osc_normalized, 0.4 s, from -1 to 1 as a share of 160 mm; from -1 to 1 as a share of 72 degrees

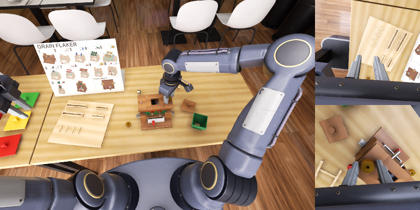R 442 -108 154, 0 0 -100, -74 67 0, 38. L 342 420 297, 0 -1 -100, 100 5 0, 26. Base. Camera 42 -7 733, 53 -6 -84, -11 -99 0

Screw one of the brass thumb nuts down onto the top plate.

[0.000, 0.005, 0.003, -0.001, -0.003, 0.004, 1.00, 0.000, 0.000, 0.000, 0.000, 0.000, 0.000, 0.53, 0.000, 0.000, 0.000]
